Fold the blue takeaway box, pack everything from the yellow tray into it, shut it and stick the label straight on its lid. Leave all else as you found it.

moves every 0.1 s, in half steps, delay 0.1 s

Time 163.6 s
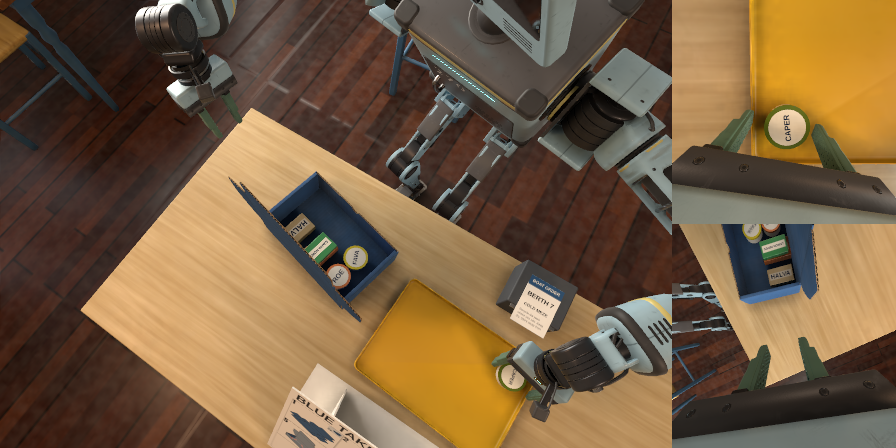C571 R441676368520596478427500432040e457648448 L592734246485598486432500573082e666666291

L495502503500500500460
L495502503500500500460
L498492501500500500460
L498446501500500500490
Re501500502 L493400507500500500490e505478504
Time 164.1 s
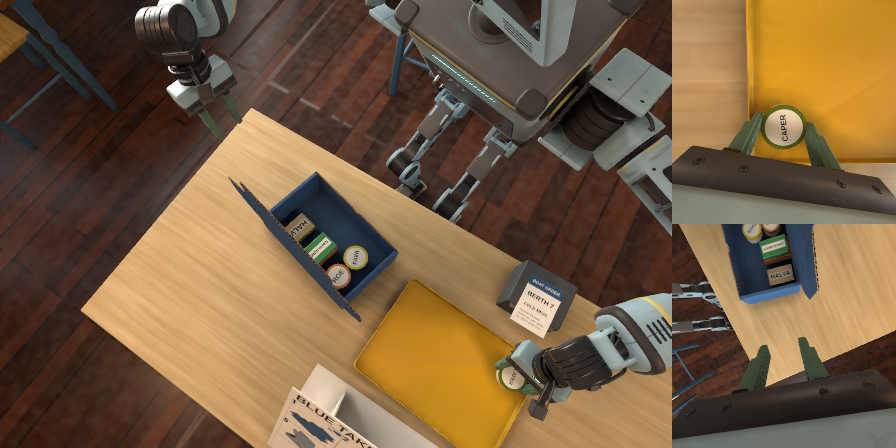C571 R441676368520596478427500432040e457648448 L592732246485598486432500573057e666666291

L464402533500500500490e488472496
L433434559
L414466577
L405482585
L401490590e431474473
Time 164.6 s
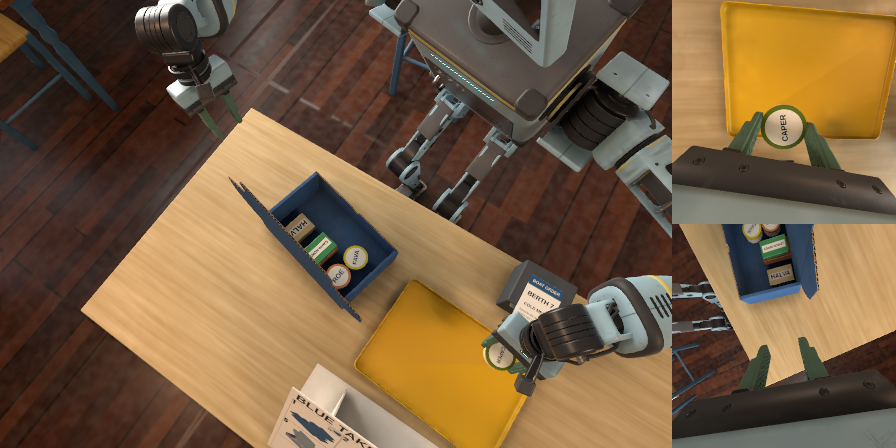C571 R441676368520596478427500432040e457648448 L577714259485598485432500573057e661660289

L401492590e420466475
L401490587e412470478
L403490586e404470483
L402490589e395472489
L402492589e392474495
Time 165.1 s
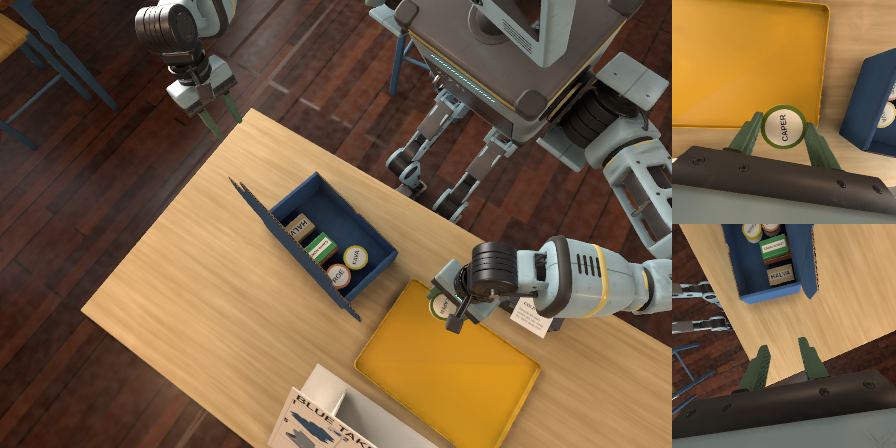C571 R441676368520596478427500432040e457648448 L551711283485598485432501573057e638652283

L402494589503500501500e388478503
L402494589e384478512
L404498587e383486520
L404500587e382488530
L402500589e383494539
